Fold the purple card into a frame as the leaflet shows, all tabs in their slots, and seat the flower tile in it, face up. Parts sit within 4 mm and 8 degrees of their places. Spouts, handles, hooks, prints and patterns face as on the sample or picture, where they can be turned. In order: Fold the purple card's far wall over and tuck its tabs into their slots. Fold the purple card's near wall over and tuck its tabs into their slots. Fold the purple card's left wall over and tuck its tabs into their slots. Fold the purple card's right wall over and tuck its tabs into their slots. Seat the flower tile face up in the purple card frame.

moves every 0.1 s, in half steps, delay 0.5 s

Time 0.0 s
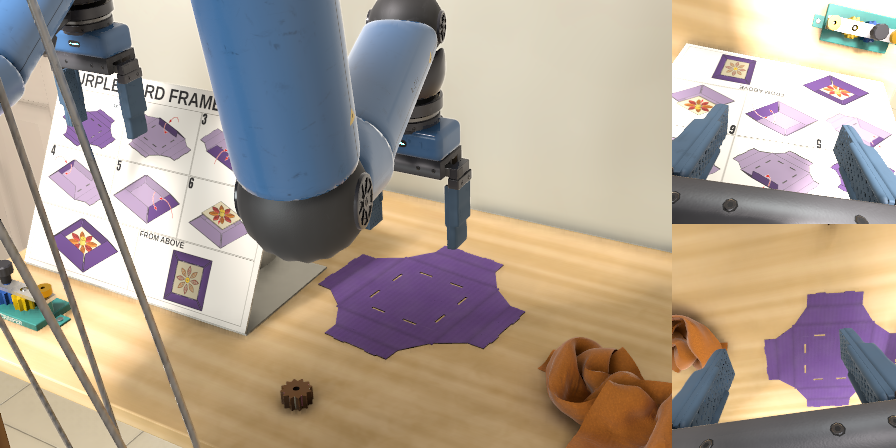C528 R508637487500600500416500555094e484586411 L416621539500600500416500555094e392587466

hold
L510500492500504500500
L526502479500510500500
L547504466500518500500
L560504456500524500481
L568504449500526500500
L573506445500528500500
L573506445499528498500
L570506448499528498500
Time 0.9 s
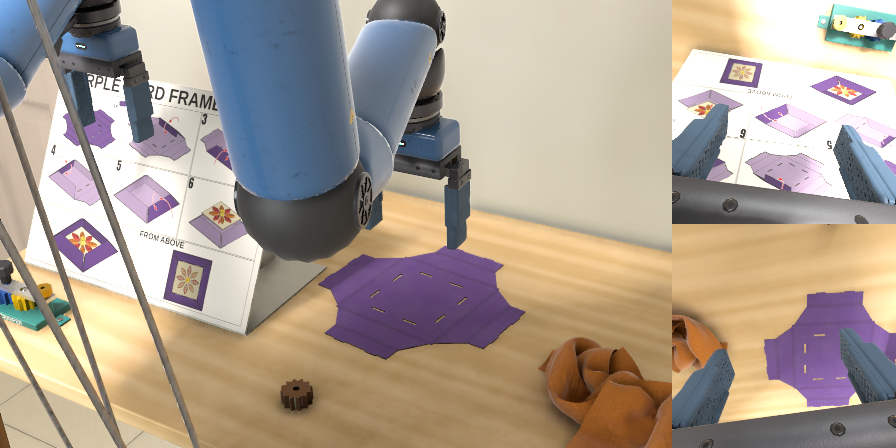C528 R508637487500600500416500555094e484586411 L420622536500600500419500559094e392587465

L563504453499524498500
L555504459500520500500
L543504468500518500500
L533502476499514498500
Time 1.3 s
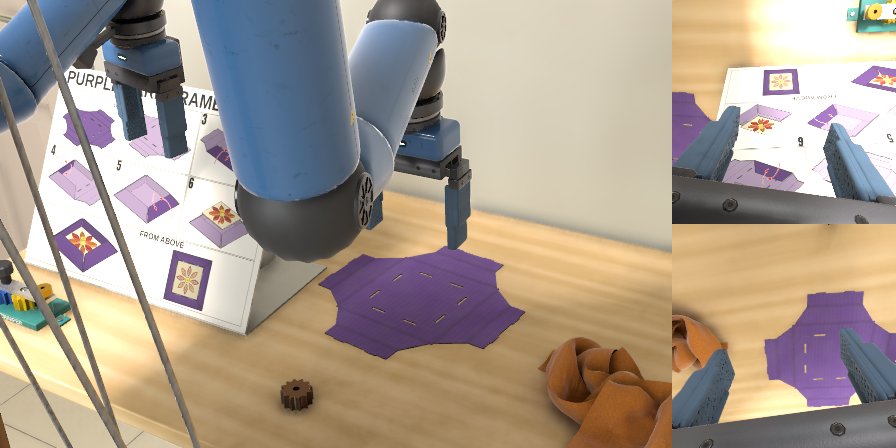C528 R508637487500600500416500555094e484586411 L435623524499600500433499574075e393587461

L520500485499508498500
hold
L500500500
hold
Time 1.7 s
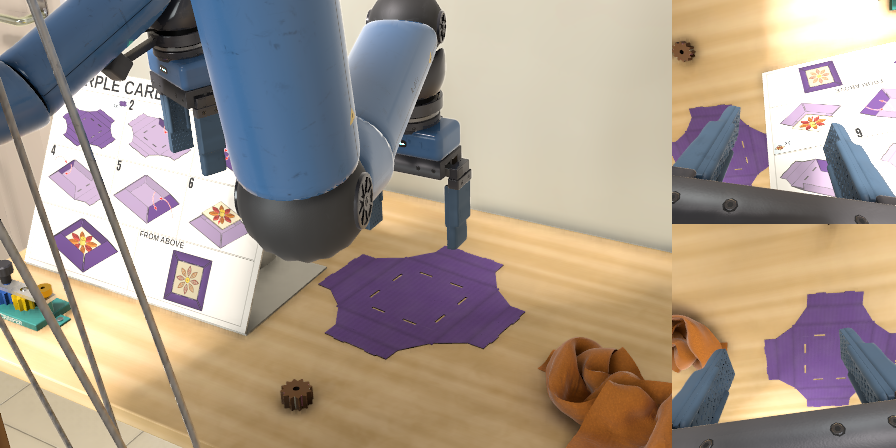C528 R508637487500600500416500555094e484586411 L448624514499600501447499585075e394587460

hold
B500502496
B500506487
B500513475
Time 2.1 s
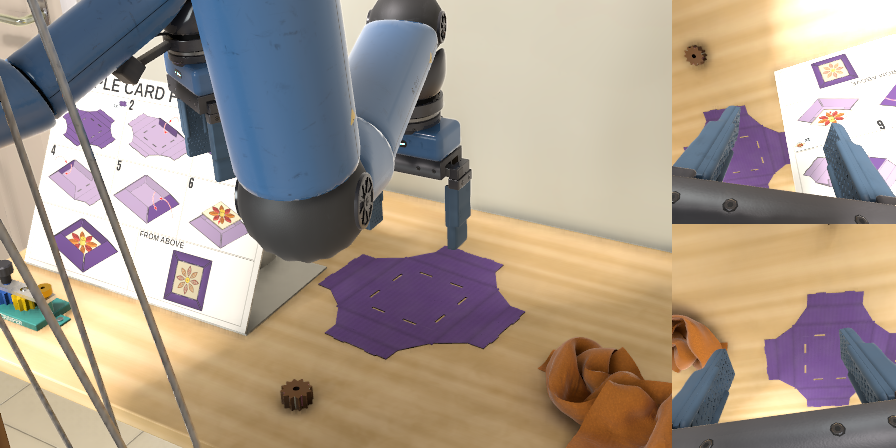C528 R508637487500600500416500555094e484586411 L452624512500600500452500588075e395587460

B500520463
L496500502 B501525451
B501530442
B501533435
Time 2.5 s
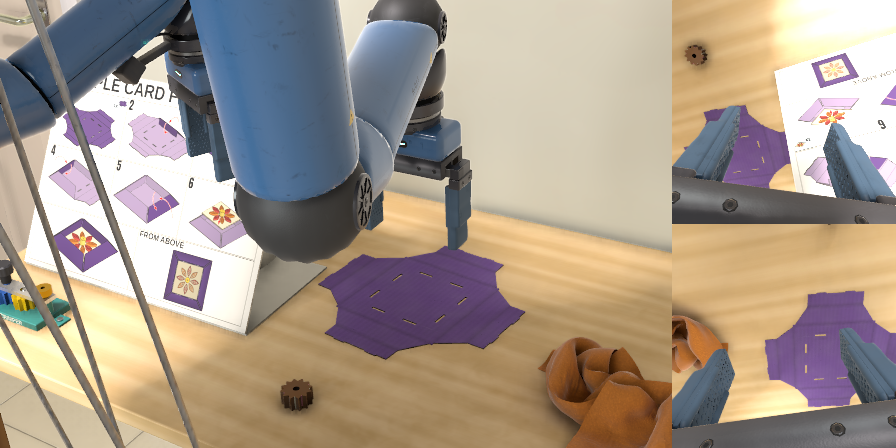C528 R509637486500600500417500555094e484586411 L452624512500600500452500588075e394587460

B501536430
B502537426
B502538425
B502537426
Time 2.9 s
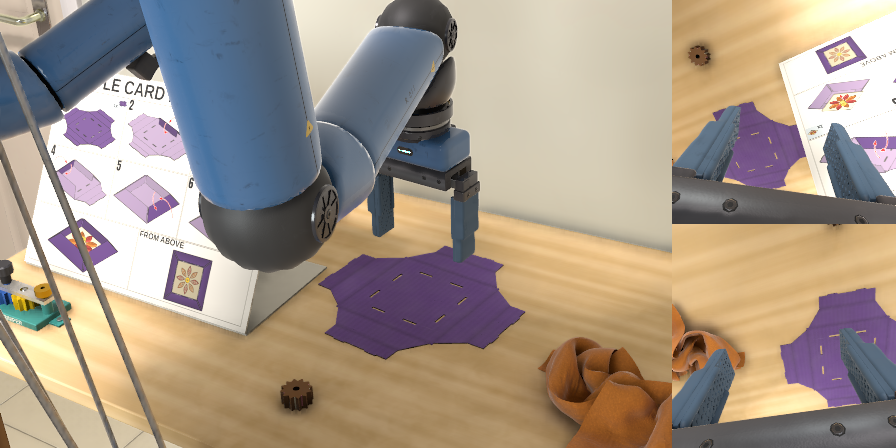C528 R510637480500600500424500565094e477586409 L458624512500600500464500593075e394587467

B502535430
B502532435
B501529443
B501524452
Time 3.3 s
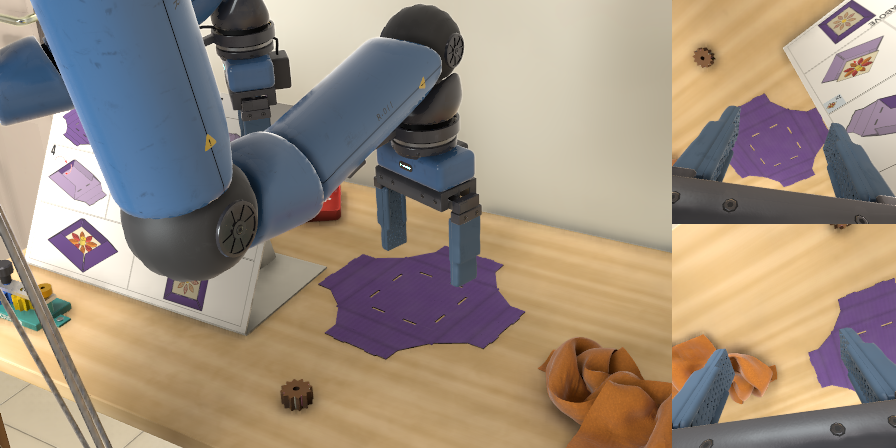C528 R511637469500600500440500580094e463586407 L467624512500600500485500599075e394587482

B501519463
B500512475
B499506487
hold
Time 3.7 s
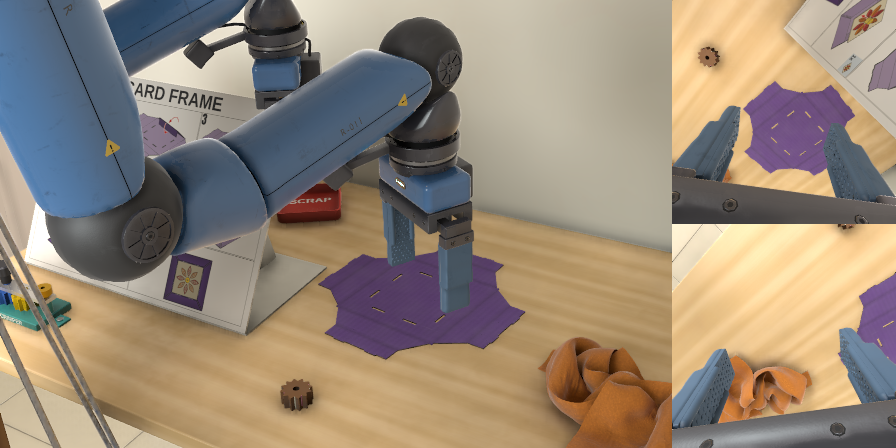C528 R509637459500600500459500591094e450586408 L475624511500600500506500600075e399587496

hold
hold
hold
hold
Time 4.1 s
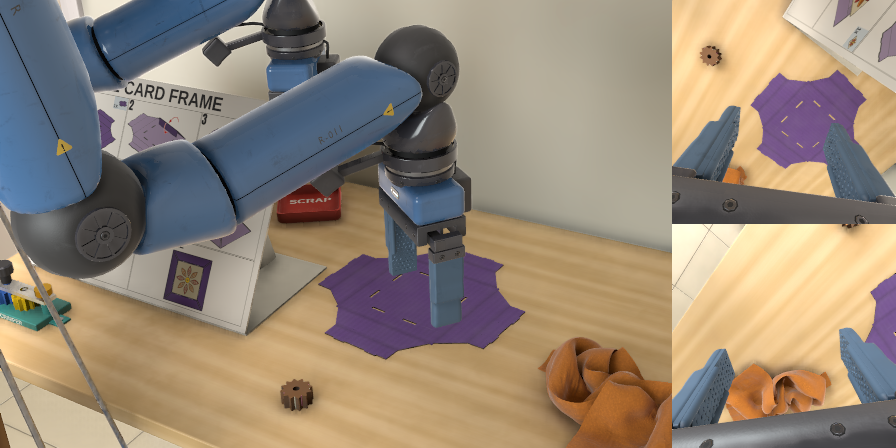C528 R508637455500600500468500595094e442586410 L480624509500600500516500599075e402587504

hold
R500504500 L500504500
R500516500e500516500 L500516500e500516500
R498530499e500534500 L498530499e500534500
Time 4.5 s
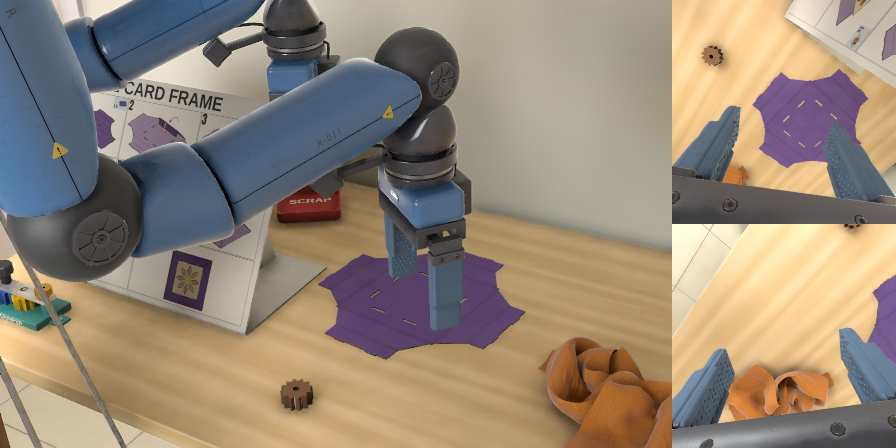C528 R508637454500600500468500595094e442586410 L480624508500600500517500599075e402587504

R500542500e500542500 L498542499e500542500
R500552500e500542500 L500552500e497542501
R500548500e500542500 L502548501e498542499
R500542500e500542500 L500542500e500542500
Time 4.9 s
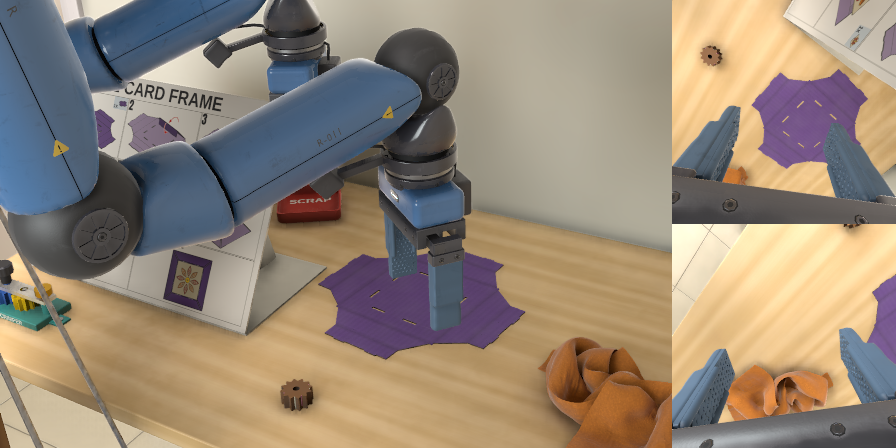C528 R508638454500600500468500595094e442586410 L480625509500600500516500599075e402587504

R500540500e500540500 L500540500e500540500
R500538500e500540500 L498540499e500540500
R500538500e500540500 L500538500e500540500
R500538500e500540500 L500538500e500540500
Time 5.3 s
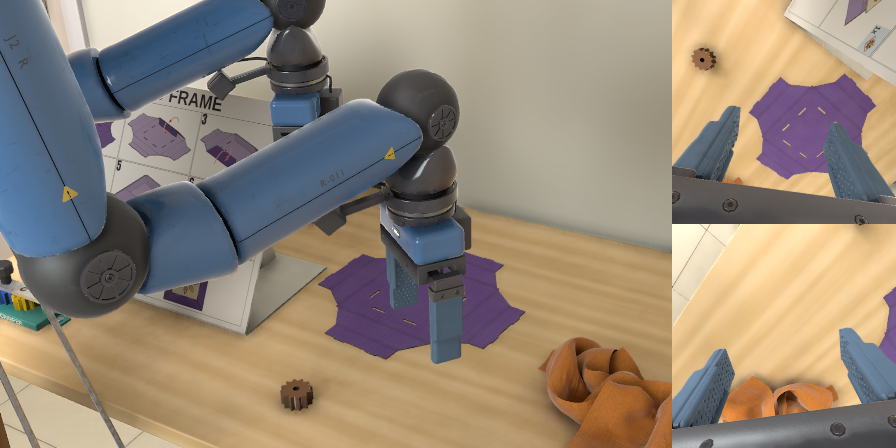C528 R508649454500600500468500595094e442594410 L479635509500600500517500599075e402595504

R500532500e500540500 L500530500e502540501
R500518500e500532500 L500518500e504532500
hold
hold
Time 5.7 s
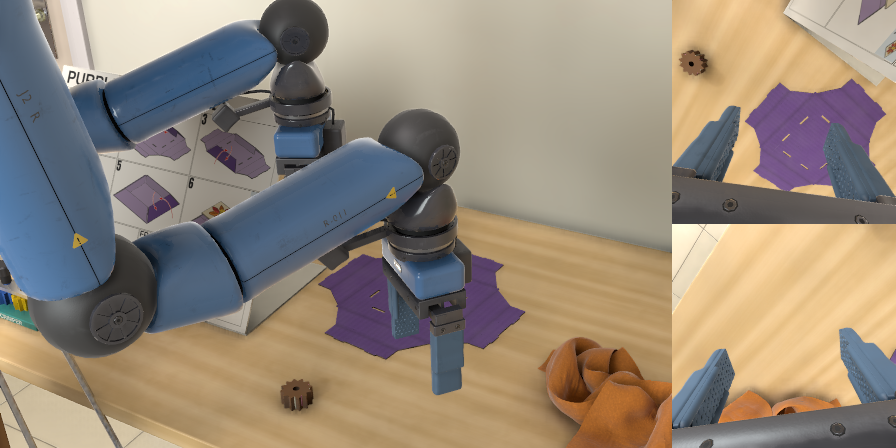C528 R508657454500600500468500595094e442603410 L479645509500600500517500599075e402604504

hold
L498500499
hold
R497500510500502500500 L511504504500502500500
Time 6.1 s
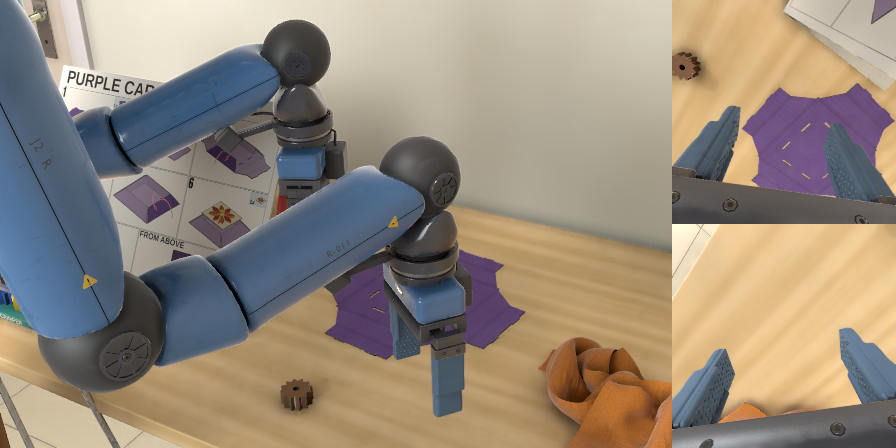C528 R508663454500600500468500595094e442612410 L480650509500600500517500599075e402613504

R494500527500506500500 L530512512500504500500
R492502542500514500500 L550518522500510500500
R492504551500524500500 L568524530499518497500
R492506555500532500500 L580528534499524497500
R492506555500534500500 L584528539500526500500
